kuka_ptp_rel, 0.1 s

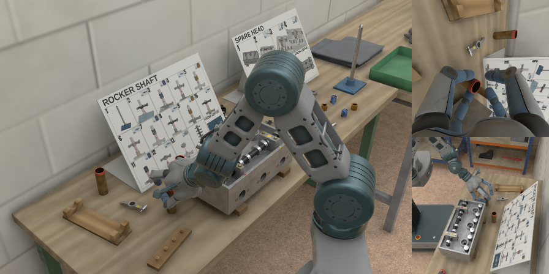R joints 71 -80 28 132 25 -21 77, 576 -219 90, 68 -29 -68, 17 -84 52, 39, tips 0 -30 158, 27 0 158, 0 28 157, -32 0 158. Torso joints 593. Base. Camera 34 570 908, 39 -72 -57, -89 -46 -1

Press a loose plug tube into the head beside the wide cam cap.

GRIP(36.4)
SET_thumb({thumb_x 0.0, thumb_y 2.3, thumb_z -0.5})
SET_index({index_x -4.9, index_y 0.0, index_z -0.7})
SET_middle({middle_x 0.0, middle_y -4.9, middle_z -1.0})
SET_ring({ring_x 4.6, ring_y 0.0, ring_z -1.4})
